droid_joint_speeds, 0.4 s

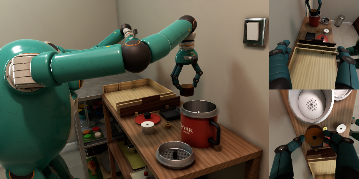R joints 98 45 -60 62 87 -103 -140, 596 -184 199, 0 0 -100, -100 3 0, 48, tips 0 -33 145, 12 32 147, -12 32 147. L joints 59 61 -10 88 -66 88 -135, 520 216 273, 12 -82 -56, -99 -16 2, 126, tips 0 75 145, 12 -74 147, -12 -74 147. Torso joints 466. Camera 188 -981 479, 22 93 -31, 96 -25 -7

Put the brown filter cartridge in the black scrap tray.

[-0.08, -0.39, -0.06, -0.08, -0.14, 0.18, 0.25, 0.74, 0.000, 0.000, 0.000, 0.000, 0.000, 0.000, 0.000, 0.000, 0.000, 0.00, 0.00, 0.00, 0.00, 0.00, 0.00, 0.00, 0.00, 0.000, 0.000, 0.000, 0.000, 0.000, 0.000, 0.000, 0.000, 0.000, 0.000]
